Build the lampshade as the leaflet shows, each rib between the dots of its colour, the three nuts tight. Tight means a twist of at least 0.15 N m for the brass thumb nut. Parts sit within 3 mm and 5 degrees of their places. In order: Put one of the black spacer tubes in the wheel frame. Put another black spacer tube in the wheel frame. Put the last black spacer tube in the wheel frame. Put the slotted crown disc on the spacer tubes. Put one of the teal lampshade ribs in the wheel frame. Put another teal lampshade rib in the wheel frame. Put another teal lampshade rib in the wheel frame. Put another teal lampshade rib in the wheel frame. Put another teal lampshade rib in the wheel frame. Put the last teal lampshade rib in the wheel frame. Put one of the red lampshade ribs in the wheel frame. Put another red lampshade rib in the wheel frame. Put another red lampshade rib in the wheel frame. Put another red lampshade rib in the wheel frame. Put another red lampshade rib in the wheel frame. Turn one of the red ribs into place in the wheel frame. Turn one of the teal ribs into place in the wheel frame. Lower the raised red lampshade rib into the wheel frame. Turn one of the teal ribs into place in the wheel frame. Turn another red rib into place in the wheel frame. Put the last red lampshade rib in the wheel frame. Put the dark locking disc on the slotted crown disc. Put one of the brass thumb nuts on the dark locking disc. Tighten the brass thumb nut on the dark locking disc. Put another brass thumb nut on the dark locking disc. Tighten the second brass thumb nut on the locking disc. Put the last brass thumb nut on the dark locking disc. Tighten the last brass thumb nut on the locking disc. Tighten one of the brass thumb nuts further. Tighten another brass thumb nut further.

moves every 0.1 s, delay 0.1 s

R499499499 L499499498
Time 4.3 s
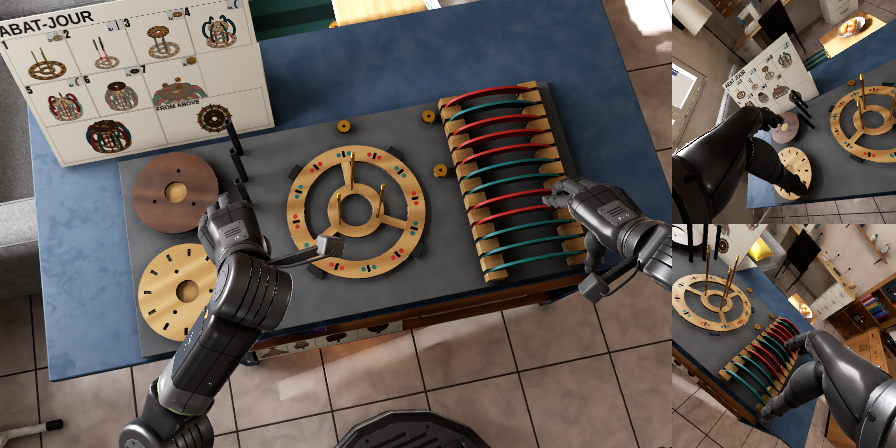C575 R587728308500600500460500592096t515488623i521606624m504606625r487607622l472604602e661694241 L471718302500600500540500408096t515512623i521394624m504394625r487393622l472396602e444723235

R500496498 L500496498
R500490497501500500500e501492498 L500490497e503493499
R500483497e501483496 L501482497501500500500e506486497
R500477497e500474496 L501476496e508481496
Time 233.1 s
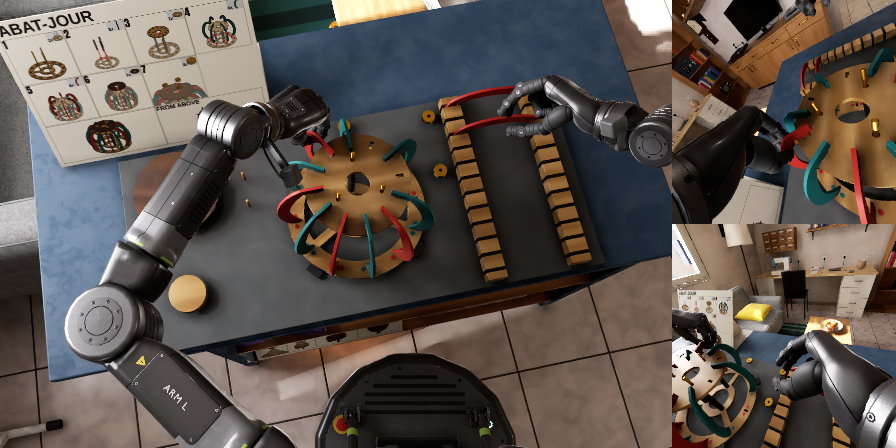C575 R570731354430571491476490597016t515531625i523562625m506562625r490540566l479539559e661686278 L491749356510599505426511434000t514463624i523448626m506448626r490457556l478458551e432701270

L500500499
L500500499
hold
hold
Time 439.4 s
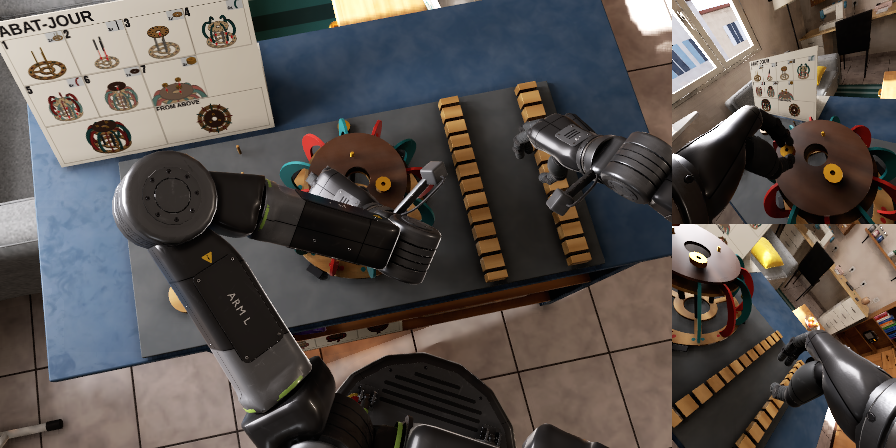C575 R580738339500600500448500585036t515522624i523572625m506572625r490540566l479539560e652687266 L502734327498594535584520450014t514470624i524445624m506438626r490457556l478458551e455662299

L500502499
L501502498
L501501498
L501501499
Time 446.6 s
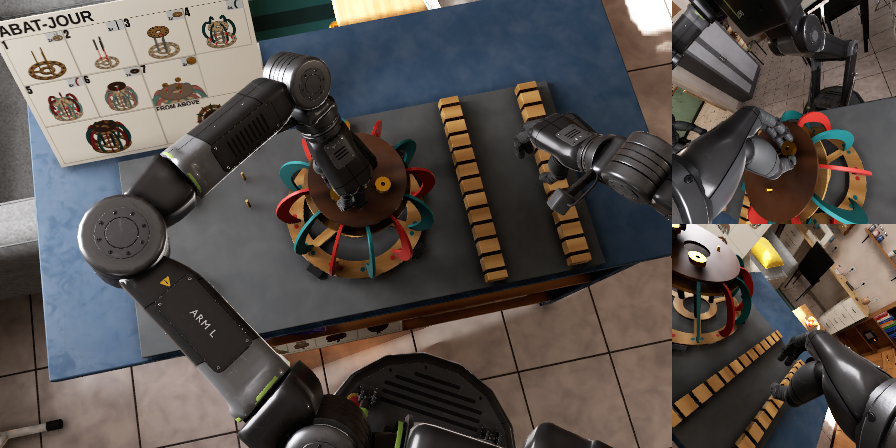C575 R580738339500600500448500585036t515522624i523572625m506572625r490540566l479539560e652687266 L502739328501600500437501577018t515472624i524438626m507440625r490458558l478459552e440679292

L500499499500467501500t500502500i500499500m500497500e480503478
L500499499500451500500t500503500i500498500m500497500
L500499498500445500500t500503500i500497500m500497500
L500498498500445500500t500503500i499494499m500494500r500500502l500501502
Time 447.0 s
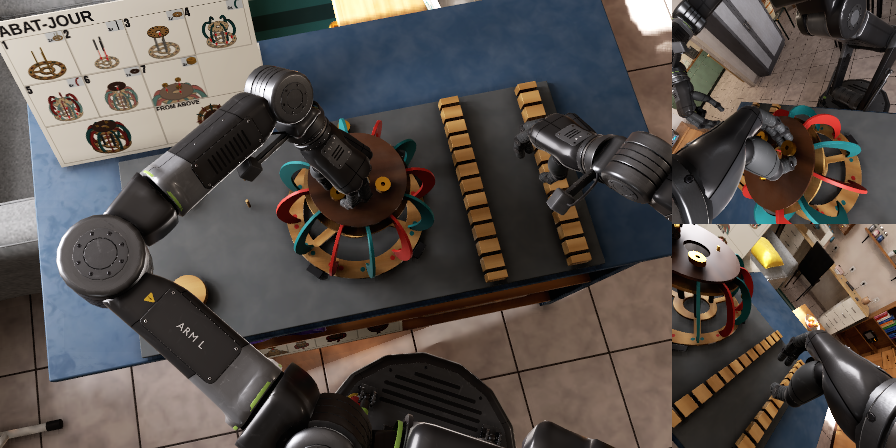C575 R580738339500600500448500585036t515522624i523572625m506572625r490540566l479539560e652687266 L502739328500600500407500537024t515475624i525436626m507436625r490458558l478459552e430683280

L501498498501448499500t500501500l500500503
L502498499501451499500r500503504l501502505
L502498499500454500500t500499500i500499500r500503504l500500503
L501498499500456500500l500500502
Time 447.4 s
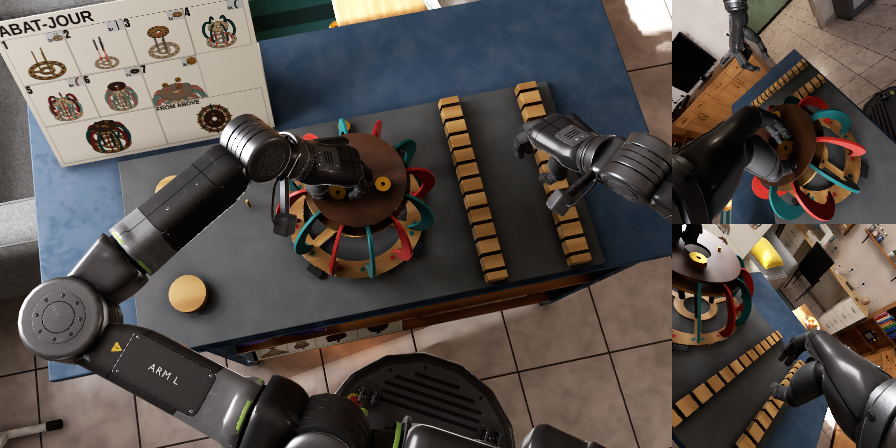C575 R580738339500600500448500585036t515522624i523572625m506572625r490540566l479539560e652687266 L502739328500600500406500465030t515476624i524431625m507431625r490460561l479460556e422689267

L501499499500456500500i500501500r500500502l500500502
L501499499501456500500r500500502
L501499499500457500500
L501499499500456500500r500499501e508489518
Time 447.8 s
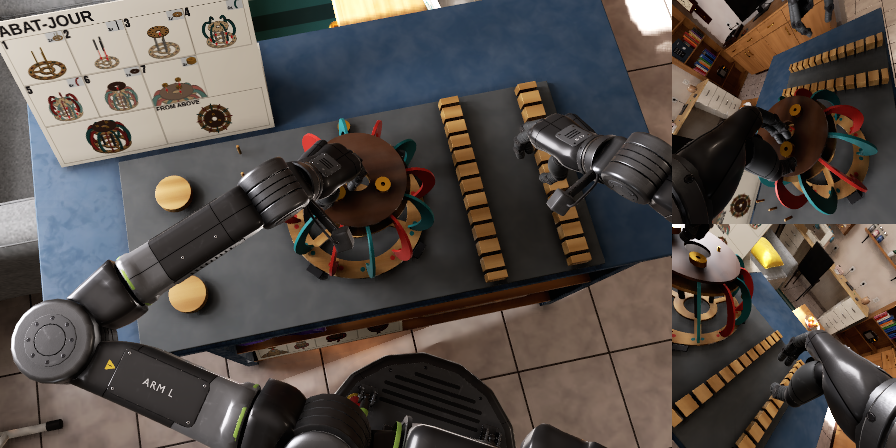C575 R580738339500600500448500585036t515522624i523572625m506572625r490540566l479539560e652687266 L502739327500600500445500417029t515475624i524431625m507431625r490461564l478460559e422690266

L501499500500454500500r500499501l500501501
L501499500500451500500
L501499500500447501500e532476549
L501499499500444501500l501500500
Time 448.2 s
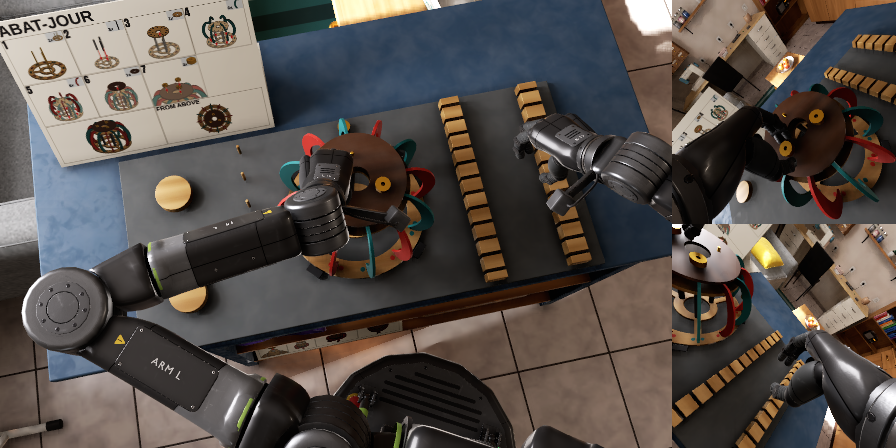C575 R580738339500600500448500585036t515522624i523572625m506572625r490540566l479539560e652687266 L502739327501600500509499400029t515475624i524431625m507431625r490460566l478461560e430682281

L501498500500443501500e547475550
L501499499499443501500
L500499498499443501500t500499500e545484535
L500500498499444501500t500495500i500504500m500505500e541480526
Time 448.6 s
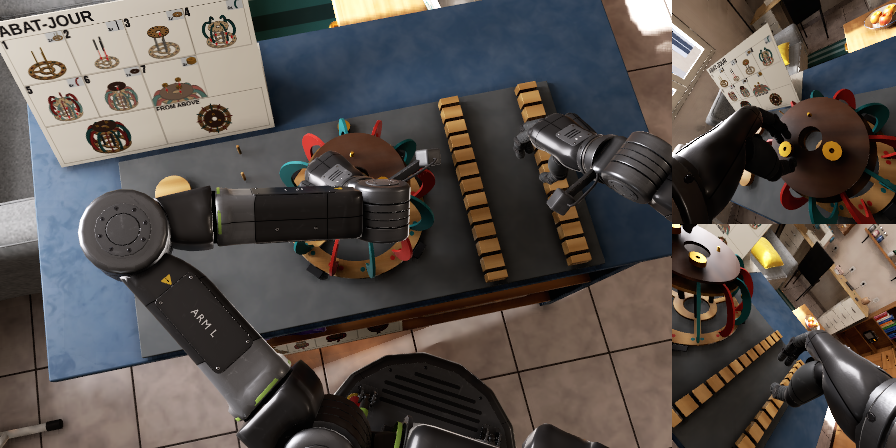C575 R580738339500600500448500585036t515522624i523572625m506572625r490540566l479539560e652687266 L502739328501600501579499438029t515475624i524431625m507431625r490460566l479461560e448675298

L500498498499443501500e538476519
L501498498499457501500t500495500i500504500m500505500e525482511
L501498498499480501500t500496500i500504500m499500500
L500498499499495500500t500496500i500499500
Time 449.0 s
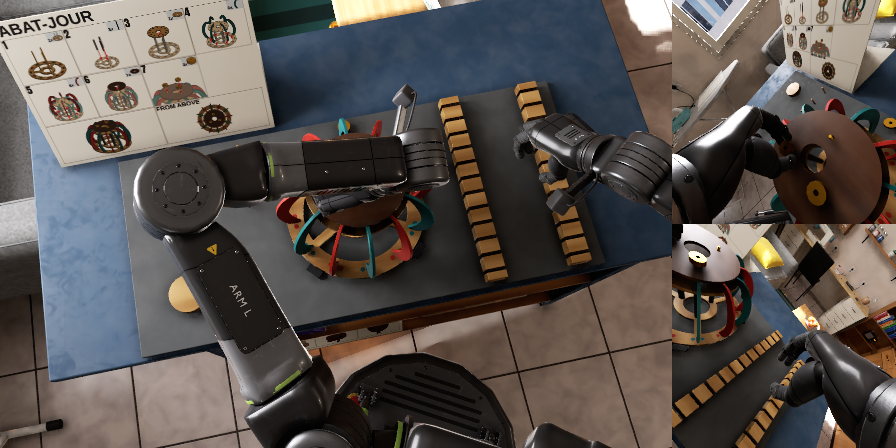C575 R580738339500600500448500585036t515522624i523572625m506572625r490540566l479539560e652687266 L502739328500600501600500501020t515470625i524435625m507435625r490460566l479461560e458668303

Lt501497499i500501500m500503499
Lt501494498i499503499m500504499r500500498l500500497
Lm500504499r500500497
Lt501492498i499503499m500504499r500500497
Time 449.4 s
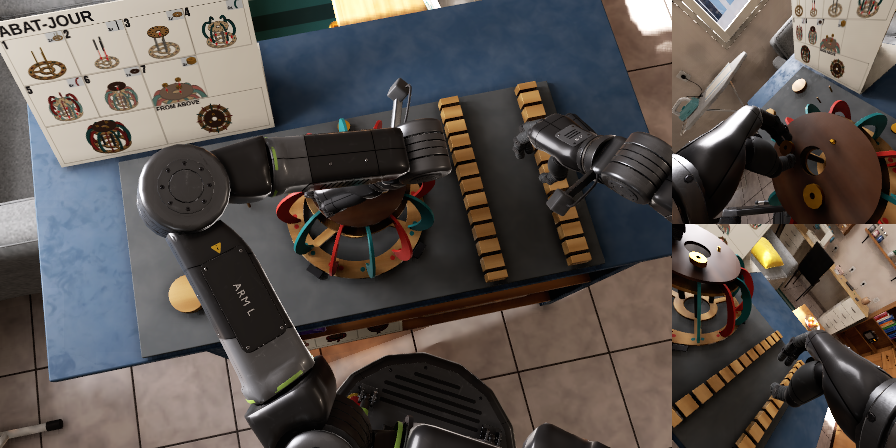C575 R580738339500600500448500585036t515522624i523572625m506572625r490540566l479539560e652687266 L502739328500600500600500502019t515470624i524436625m506436625r490460564l479461558e458668303

L500499499r500500497l501500498
Lr500500497l501499498
Lr500500497l500499498
Lt501493499i500502500r500499498l500500498
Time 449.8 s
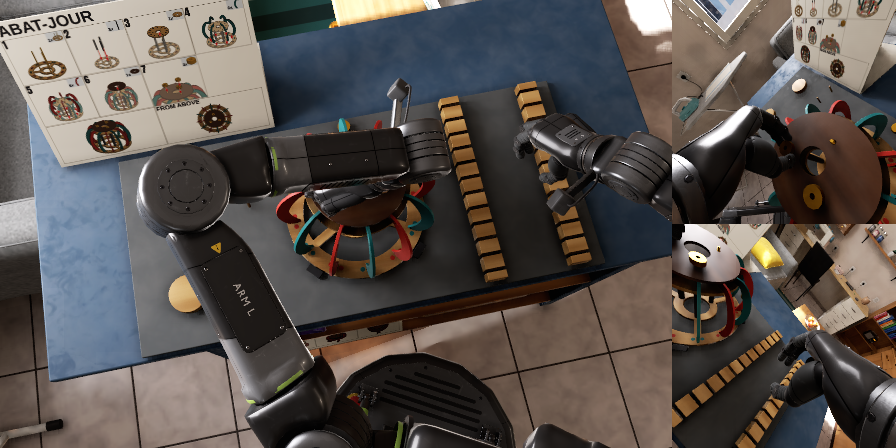C575 R580738339500600500448500585036t515522624i523572625m506572625r490540566l479539560e652687266 L502739328500600500600500502018t514470624i523436625m506437625r491460560l479460555e458668303

Lt501495499m500502500l500499498
L500499499500505500500r499498499l500499499
L500499499500524500500m500502499
L500499499500544500500r500499500l500500501e480497487
L500499499501554500500
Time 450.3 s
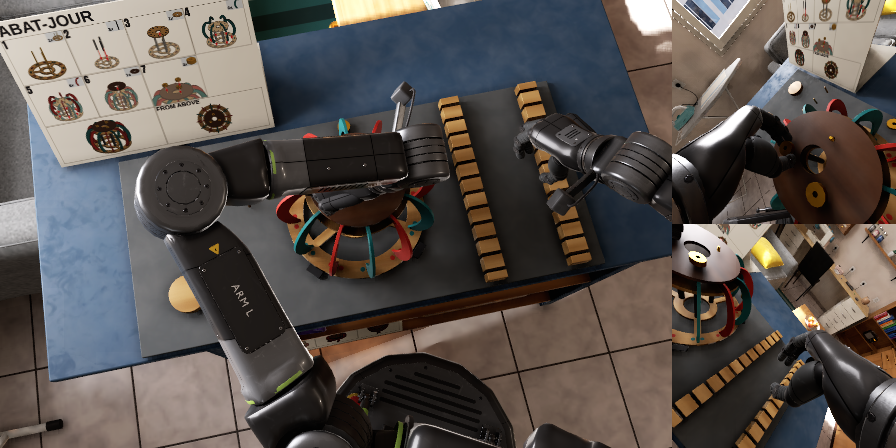C575 R580738339500600500448500585036t515522624i523572625m506572625r490540566l479539560e652687266 L502739328500600499598500480019t515470625i523436625m506437625r490458559l479459553e454667301

L500499499501556500500t500493498
L500499499500556500500t500492498
L500499499500556500500m500502499r499500499l500500499
L500499499500554500500
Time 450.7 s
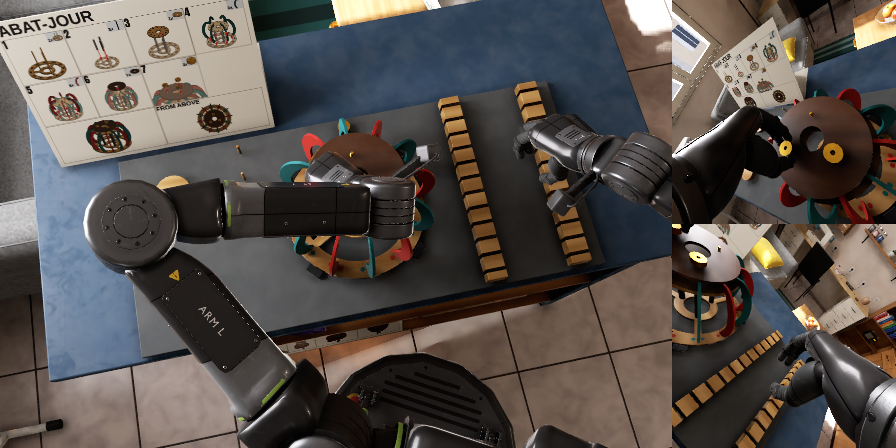C575 R580738339500600500448500585036t515522624i523572625m506572625r490540566l479539560e652687266 L502739328500600499553499415018t515470624i523437625m506437625r490458559l478459554e437674288

L500499499501553500500
L500499499501551499500t499492498i500502499r500499499l501500499
L500499500500548499500
L501499500500546499500
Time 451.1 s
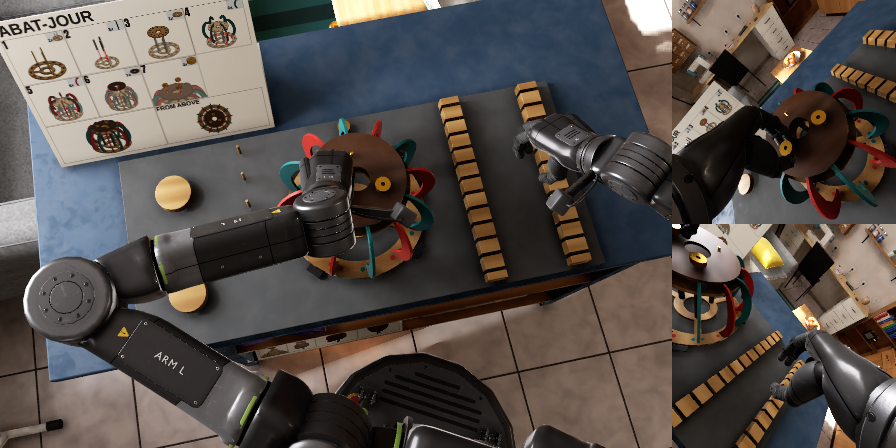C575 R580738339500600500448500585036t515522624i523572625m506572625r490540566l479539560e652687266 L501739327500600500480500402018t516470624i524436625m506437625r490458558l478459553e423687269

L501499500500544499500
L501498500500543499500
L501498500500542499500
L501499500500543499500
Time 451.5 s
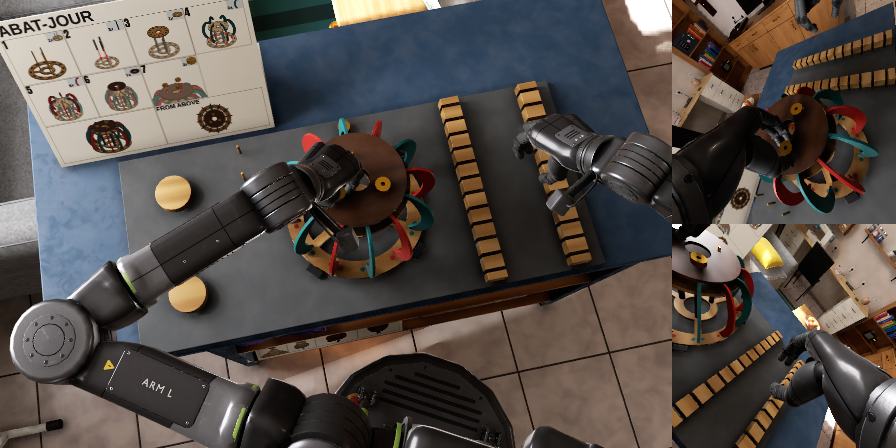C575 R580738339500600500448500585036t515522624i523572625m506572625r490540566l479539560e652687266 L501739327499600500426499433018t515469624i524436625m506437625r490457558l479459552e421690265

L501499500500545499500
L501498500500546500500
L501498500500549500500t498493498
L502498500500552500500
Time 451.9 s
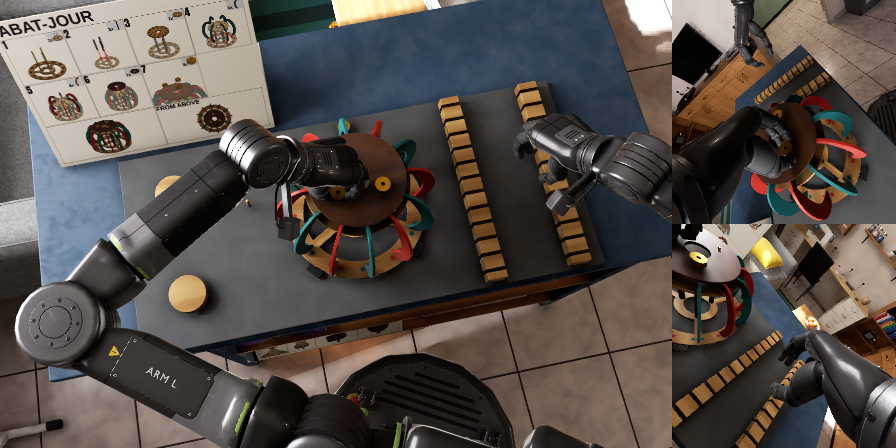C575 R580738339500600500448500585036t515522624i523572625m506572625r490540566l479539560e652687266 L501739327500600500400500492018t516469624i524436625m506437625r490457558l479459552e426685274

L502499499500555500500
L502498499499556500500
L502498499499551500500
L502498499499532500500
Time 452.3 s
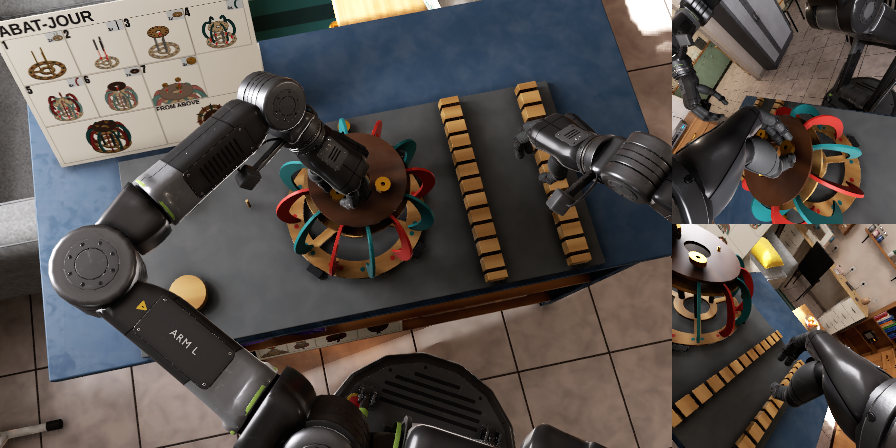C575 R580738339500600500448500585036t515522624i523572625m506572625r490540566l479539560e652687266 L501739328500600500423500564018t515469624i524436625m506437625r490457558l479459552e438681290

Lt499496499m500502500
L501498498500503501500t500499500i500501500m500501500
L501499498500496501500t500501500i500499500m500499500
L501499498500476501500t500501500m500498500e486502485
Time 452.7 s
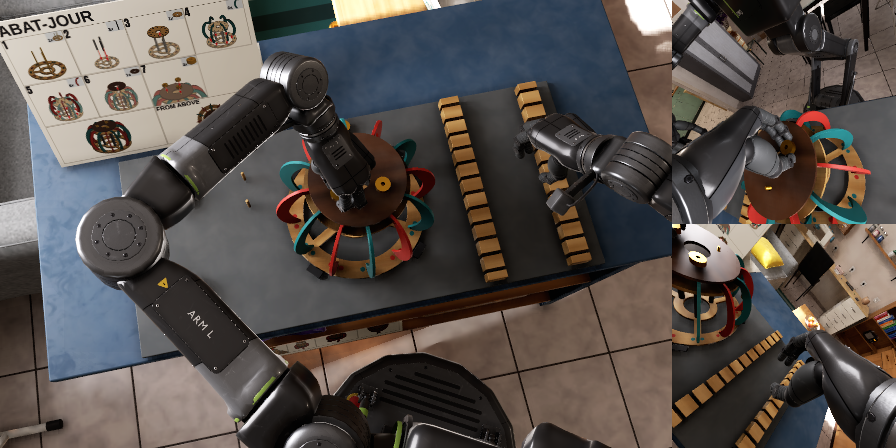C575 R580738339500600500448500585036t515522624i523572625m506572625r490540566l479539560e652687266 L501739328501600500437500577019t515470624i524435625m506437625r490457558l479459552e439681292

L500499498500455500500t500502500i500498500m500497500
L500499498500445500500t500502500i500497500m500497500
L500499498500445500500t500503500m500497500
L501498498500447500500i500499500
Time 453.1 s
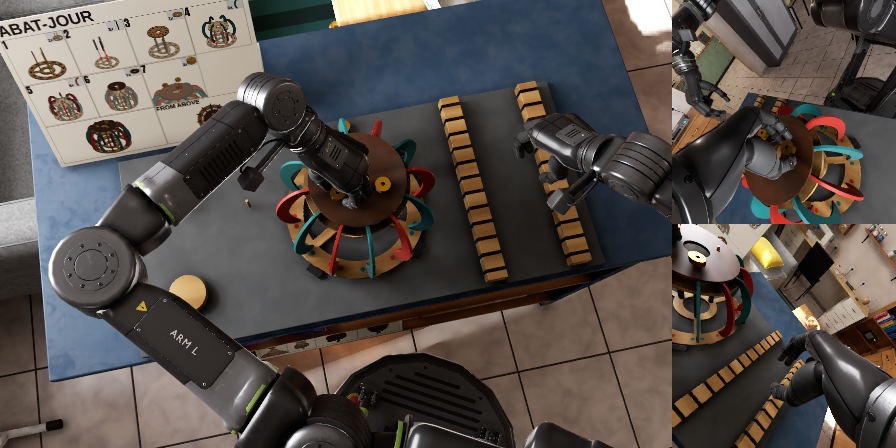C575 R580738339500600500448500585036t515522624i523572625m506572625r490540566l479539560e652687266 L501739328499600500403499526025t515473625i524433625m506434625r490457558l479459552e428685278

L501498498500450499500t500502500r500500502l500501502
L501498499500453499500m500499500l500501504
L501498499500455500500i500499500r500503504l500501503
L501499499500456500500r500501503
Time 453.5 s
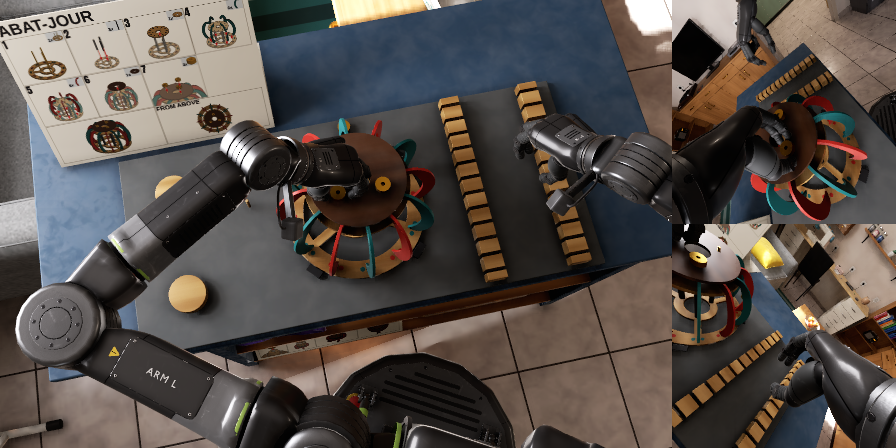C575 R580738339500600500448500585036t515522624i523572625m506572625r490540566l479539560e652687266 L501739328500600500410500456028t515475624i524432625m506432625r490458560l478460555e422689266

L501499499501457500500r500499503l500500502
L501499499501457500500r500499503
L501499499500456500500r500500502
Re499500501 L501499499500454500500l501500502e511488525
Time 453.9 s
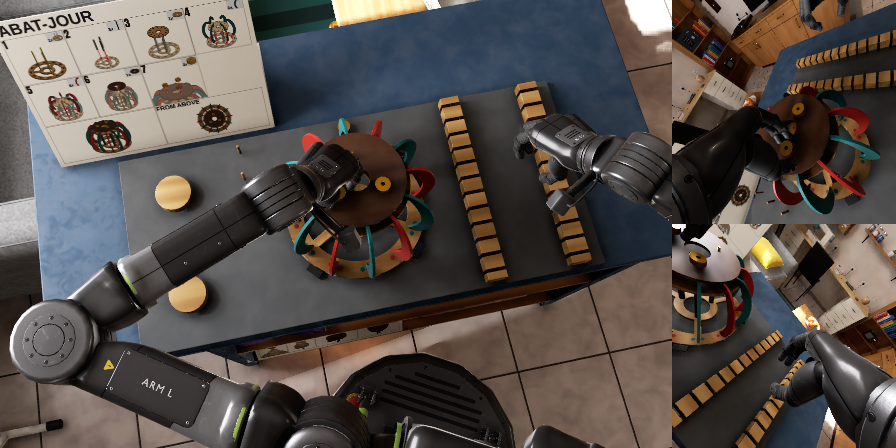C575 R580738339500600500448500585036t515522624i523572625m506572625r490540566l479539560e652687266 L501739327500600500453500412029t515475624i524431625m506431625r490458564l478460557e422689267

L501498500500452500500r500501501
L501498500500449501500
L501500500499446501500r500501501e537478552
L501499500500443501500e543475552
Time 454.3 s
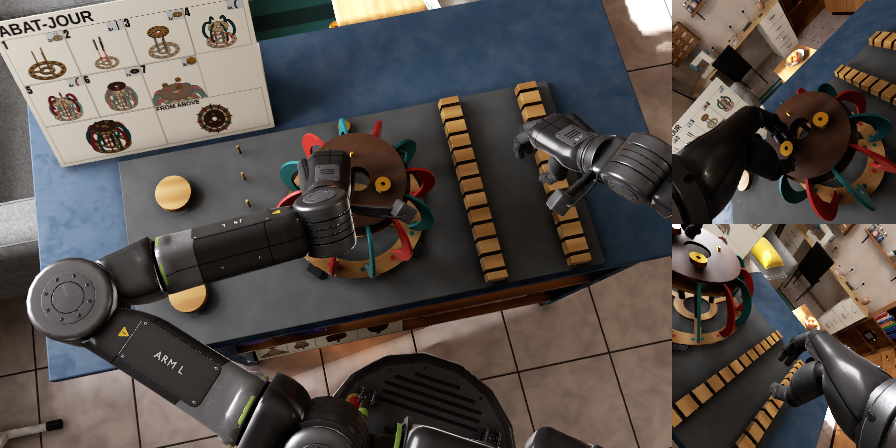C575 R580738339500600500448500585036t515522624i523572625m506572625r490540566l479539560e652687266 L501739327501600500521499402029t515475624i524431625m506431625r490459565l479460559e433682284

L500498500500443501500r500500501
L501498498499443501500e546484539
L501500498498444501500t500496500i500504500m500504500e543477530
L500499498499444502500t500494500i500505500m500505500l500501500e540473522
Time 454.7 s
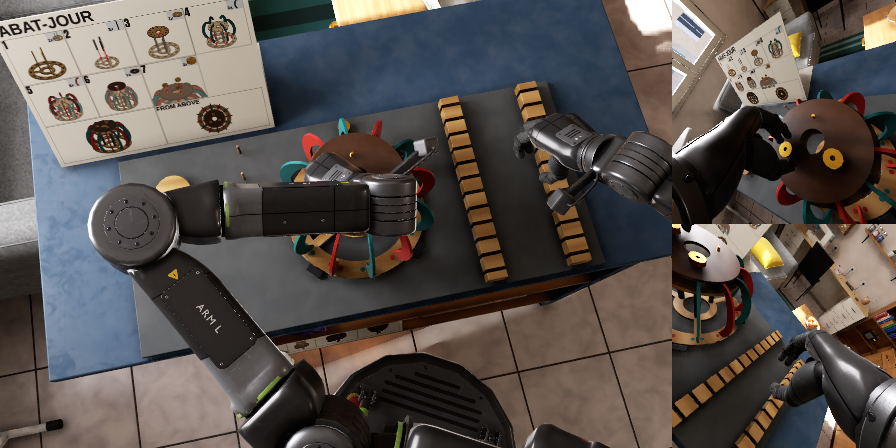C575 R580738339500600500448500585036t515522624i523572625m506572625r490540566l479539560e652687266 L502739328502600501585499448028t515475625i524431625m506432625r490460566l479460559e450674299

L500498498499449501500i500505500e531477514
L501497498499470501500t500495500i500505500m500505500
Lt500501500i500505500m501500500
Lt501497499i499501499m500501499
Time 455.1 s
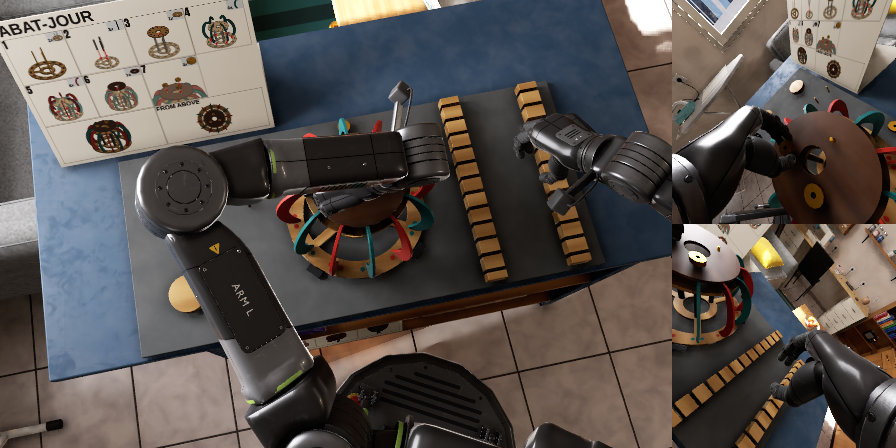C575 R580738339500600500448500585036t515522624i523572625m506572625r490540566l479539560e652687266 L502739328500600500600500502019t514470625i524437626m506436626r490460566l479461559e458668303

L500499499500500500500t501492498i499502499m500503499r500500498l500499498
L501499499500506500500t501493498i499501499m499502499r500500497l501500497
L501498499500526500500r500500497l501500497
L500498499500546500500m500502499r500500497l501499498e479498486
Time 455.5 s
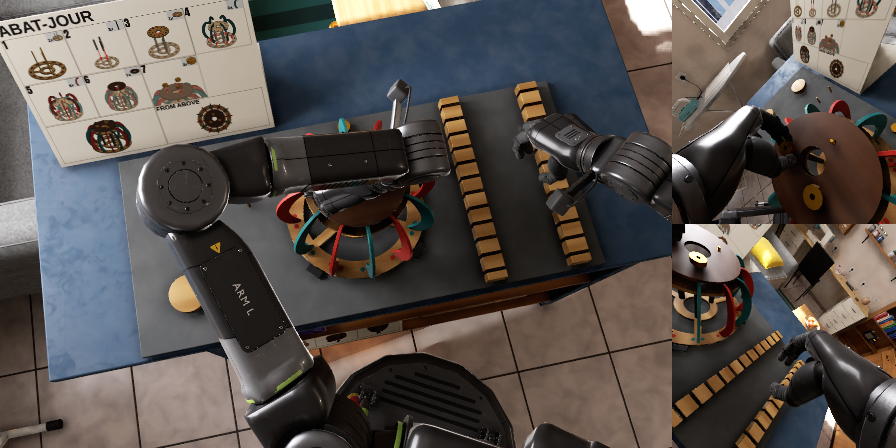C575 R580738339500600500448500585036t515522624i523572625m506572625r490540566l479539560e652687266 L502739328500600500600500495018t515469624i524437625m506436625r490460564l479461557e457668302

L499499499500554500500i500503499l500499498
L500498499501556500500t500494498r500499498
L501498499500556500500t500492498m500503499r500499498l500499498
L500499499500555500500r500499498
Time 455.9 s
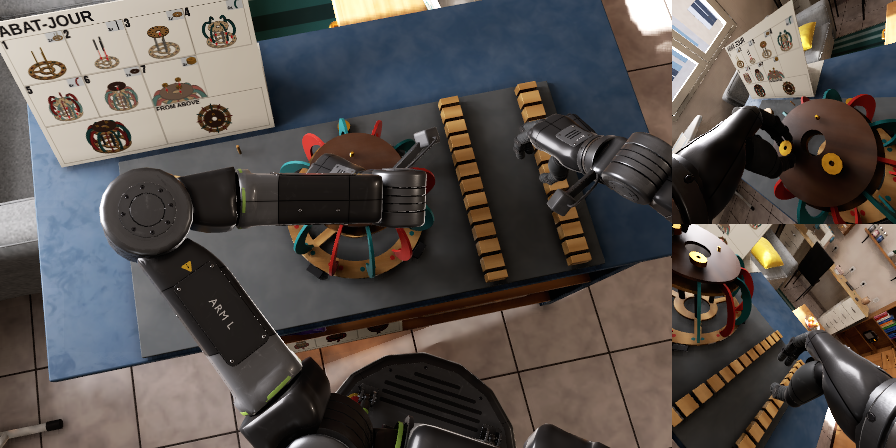C575 R580738339500600500448500585036t515522624i523572625m506572625r490540566l479539560e652687266 L502739328500600500567500426018t515470624i524437625m506437625r490459561l479460555e442671292

L500498499501555500500r500499498l500499498
L500498499501553499500t499492498r500499498
L501498499501551500500
L501498499501548500500
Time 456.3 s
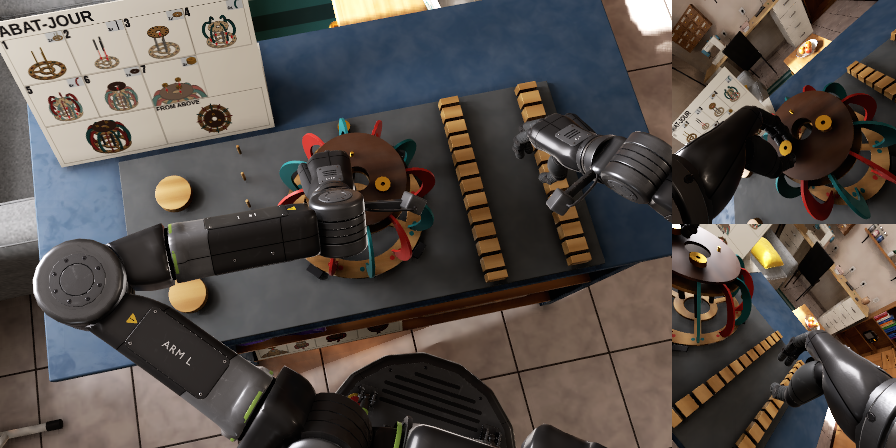C575 R580738339500600500448500585036t515522624i523572625m506572625r490540566l479539560e652687266 L501739327500600499496499400017t516470624i524438625m506437625r490458558l478459553e425684273

L501498500500546499500
L501499500500545499500
L501498500500544499500
L501498500500543499500
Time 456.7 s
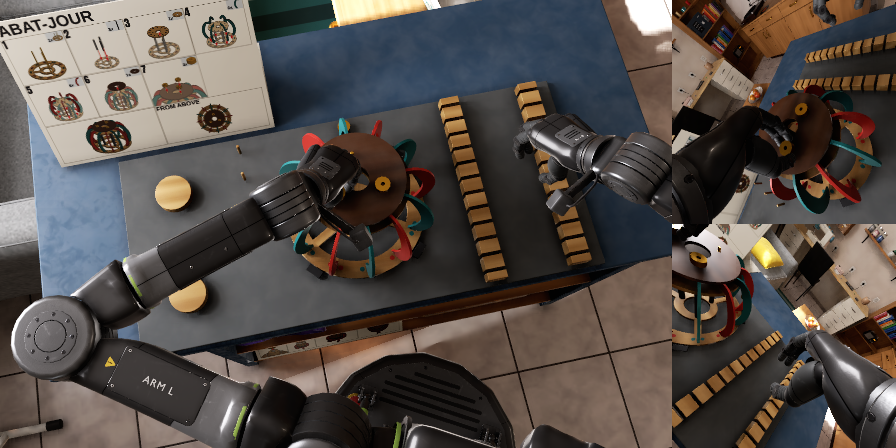C575 R580738339500600500448500585036t515522624i523572625m506572625r490540566l479539560e652687266 L501739327499600500435500424017t515469624i524437625m506437625r490458558l478459552e421690264

L501498500500543499500
L501498500500544500500
L501498500499547500500
L502498500499549500500
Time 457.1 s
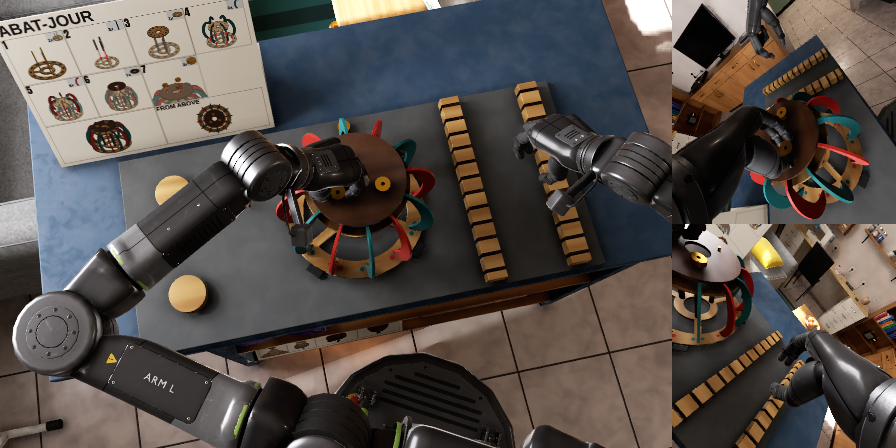C575 R580738339500600500448500585036t515522624i523572625m506572625r490540566l479539560e652687266 L501739328500600501403500476017t515469624i524437625m506437625r490458558l478459552e424687271

L502498499499552500500
L502498499499555500500
L502498499499557500500t498494498r499500499
L502498499499550500500
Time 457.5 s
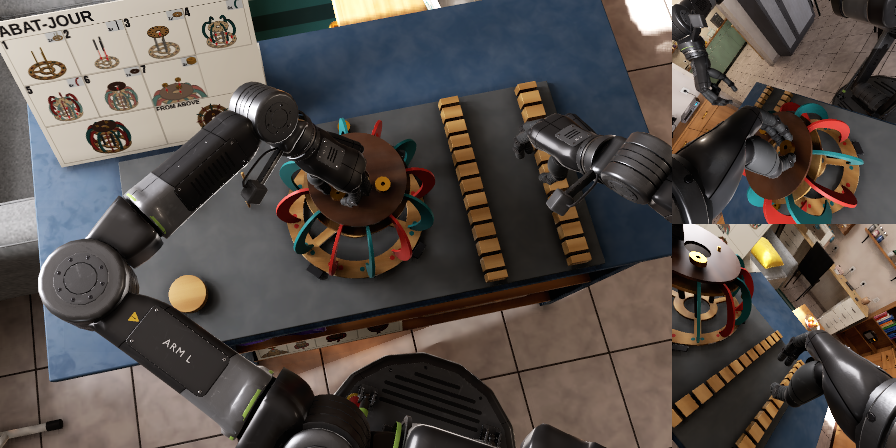C575 R580738339500600500448500585036t515522624i523572625m506572625r490540566l479539560e652687266 L501739328500600501413500550017t516469624i524437625m506437625r490458558l478459552e435682287

L502498498499530500500e520493521
Lt498496499m500502499
Lt500499500i500501500m500501500
L502499498499494501500t500501500i500499500m500499500
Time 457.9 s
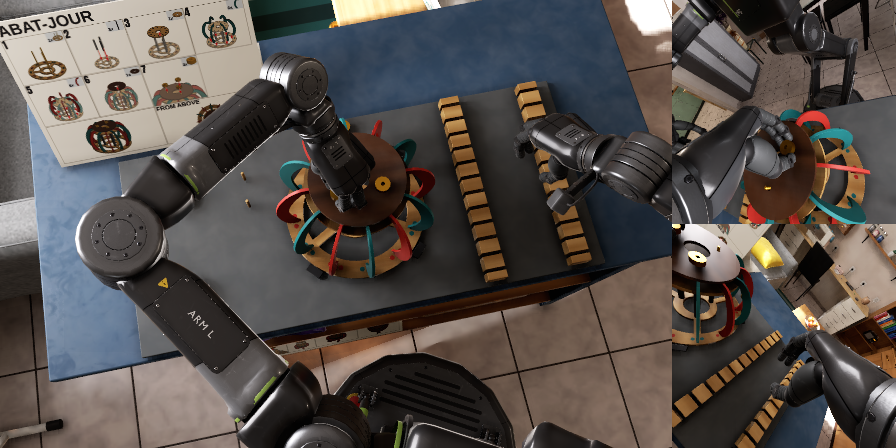C575 R580738339500600500448500585036t515522624i523572625m506572625r490540566l479539560e652687266 L501739328501600500437500577018t515469624i524437625m506437625r490458557l478459552e440680292

L502499498500474501500t500501500i500498500m500498500
L501499498500455500500t500501500i500497500m500497500
L500498498500446500500t500502500i500497500m500497500
L500498498500444500500t501502500m500497500
